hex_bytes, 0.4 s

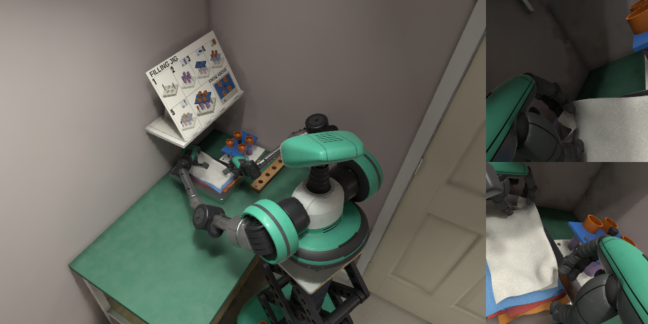R -30 1185 1137, -22 95 21, -22 -25 94, 35, tips 15 22 124, 24 71 126, 7 72 126, -10 40 66, -21 40 59. L -212 1215 1271, 11 86 50, -5 51 -86, 34, tips 15 -22 124, 23 -71 126, 6 -71 125, -10 -40 66, -21 -39 59. Base. Camera 1273, 1 70 71, 100 -1 0

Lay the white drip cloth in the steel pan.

7A072E7A76F58735B0A39800800800800800800800800800800800800800800800800800800800800800A3B800800800800800800800800800800800800800800800800800800
